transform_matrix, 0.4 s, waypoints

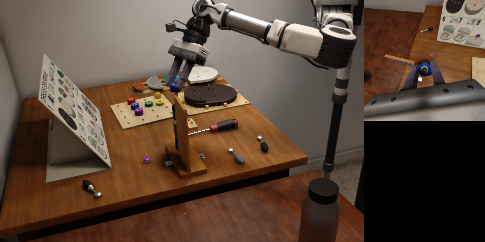R 767 249 240, 45 41 -79, 67 -74 0, 31. Base. Camera 720 1258 659, 3 -88 -48, -100 0 -7
matrix: 0.587 0.670 0.455 0.767 0.533 -0.743 0.405 0.249 0.609 0.004 -0.793 0.240; gripper: 0.031
base: 0.000 0.000 0.000

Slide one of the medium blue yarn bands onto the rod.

matrix: 0.587 0.669 0.456 0.767 0.532 -0.743 0.405 0.250 0.610 0.005 -0.793 0.193; gripper: 0.046
